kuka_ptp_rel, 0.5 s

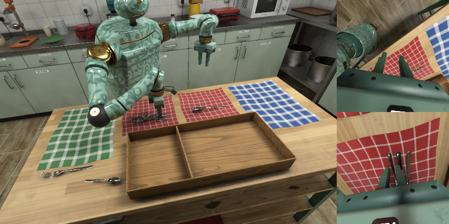R joints 68 42 -63 130 123 -137 82, 390 -161 19, -1 1 -100, 75 -66 -1, 18. L joints 110 52 -81 122 145 -123 23, 430 209 160, 0 -1 -100, 100 -3 0, 34. Torso joints 226. Base. Camera 896 -669 606, -51 58 -63, 78 62 -6

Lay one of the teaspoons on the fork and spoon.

R: PTP_REL {A1 4.31, A2 0.61, A3 -1.05, A4 0.64, A5 3.91, A6 0.26, A7 1.55}
R: GRIP(20.6)
